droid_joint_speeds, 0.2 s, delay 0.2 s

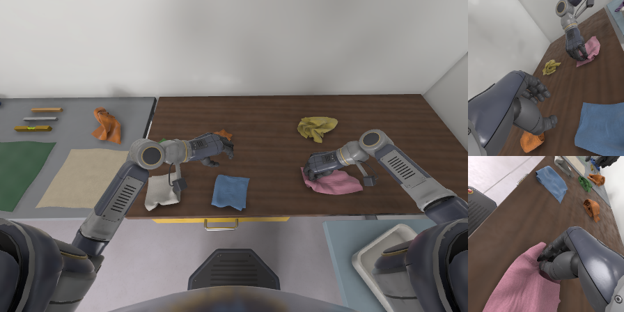R joints 73 59 -98 74 100 -72 -91, 419 -297 817, 0 0 -100, 6 100 0, 0, tips 14 42 124, 22 52 126, 1 50 125, -12 47 122, -27 49 109. L joints 69 29 -89 110 65 -57 -38, 425 36 942, 18 -34 -92, -43 82 -39, 36, tips 15 -22 124, 21 -72 125, 4 -72 125, -12 -73 122, -28 -74 109. Torso joints 622. Base. Head 0 57. Camera 102 -1 1470, 54 0 -84, 0 -100 0

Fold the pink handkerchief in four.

[0.03, 0.08, 0.07, 0.09, 0.03, -0.09, 0.08, 1.00, 0.000, 0.000, 0.000, 0.000, 0.000, 0.000, 0.000, 0.000, 0.000, 0.000, 0.000, 0.000, 0.000, 0.000, 0.000, 0.00, 0.00, 0.00, 0.00, 0.00, 0.00, 0.00, 0.63, 0.000, 0.000, 0.000, 0.000, 0.000, 0.000, 0.000, 0.000, 0.000, 0.000, 0.000, 0.000, 0.000, 0.000, 0.000, 0.000, 0.000, 0.000, 0.00, 0.00, 0.00]
